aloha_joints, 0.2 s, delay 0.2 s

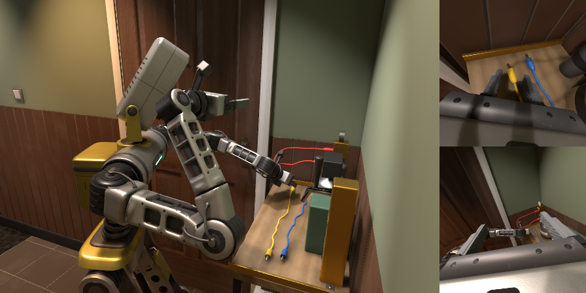R joints 80 22 -11 133 -105 88 38, 324 -46 488, 52 85 -7, 85 -52 -4, 110. L joints 70 47 -83 89 -157 81 92, 603 361 48, 59 53 -60, 67 -75 0, 43. Torso joints 413. Base. Camera 347 -840 621, -5 95 -32, 100 5 0
[1.229, 0.821, -1.447, 1.555, -2.734, 1.409, 1.608, 0.39, 1.397, 0.389, -0.191, 2.314, -1.834, 1.528, 0.658, 1.00, 0.413, 0.000, 0.000, 0.000]

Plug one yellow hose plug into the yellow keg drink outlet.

[1.216, 0.811, -1.450, 1.496, -2.742, 1.351, 1.594, 0.39, 1.397, 0.389, -0.191, 2.314, -1.834, 1.528, 0.658, 1.00, 0.413, 0.000, 0.000, 0.000]
